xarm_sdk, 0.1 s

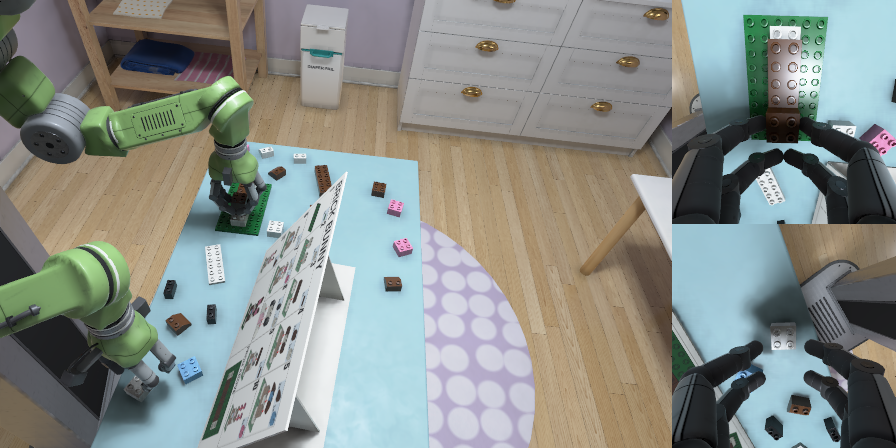R 167 -175 774, 0 0 -100, -83 56 0, 42, tips 19 -29 146, 18 29 147, -18 29 146, -18 -29 146. L 322 169 781, -1 0 -100, 97 -23 -1, 30, tips 18 22 146, 18 -25 146, -18 -8 142, -18 8 143. Base. Camera 389 -517 1498, 14 64 -75, 99 -14 7
right.set_servo_cartesian([167.1, -174.6, 774.0, -179.9, 0.0, -124.3])
right.set_gripper_position(281)
right.move_thumb(18.9, -28.6, 146.1)
right.move_index(18.4, 29.1, 146.8)
right.move_middle(-18.4, 29.1, 146.1)
right.move_ring(-18.4, -28.7, 146.4)
left.set_servo_cartesian([322.0, 169.3, 780.5, -179.6, 0.2, 76.6])
left.set_gripper_position(204)
left.move_thumb(18.3, 21.7, 146.2)
left.move_index(18.4, -24.7, 146.4)
left.move_middle(-18.4, -7.6, 142.4)
left.move_ring(-18.4, 7.7, 142.7)
base.move(0.0, 0.0, 0.0)

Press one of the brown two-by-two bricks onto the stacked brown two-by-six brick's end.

right.set_servo_cartesian([166.7, -174.7, 773.9, -179.9, 0.0, -124.3])
right.set_gripper_position(279)
right.move_thumb(18.9, -28.8, 146.1)
right.move_index(18.4, 29.0, 146.8)
right.move_middle(-18.4, 29.4, 146.2)
right.move_ring(-18.4, -29.0, 145.7)
left.set_servo_cartesian([321.9, 168.9, 788.4, -179.6, 0.2, 76.6])
left.set_gripper_position(279)
left.move_thumb(18.3, 30.6, 146.2)
left.move_index(18.4, -32.7, 146.4)
left.move_middle(-18.4, -22.6, 144.4)
left.move_ring(-18.4, 22.7, 144.7)
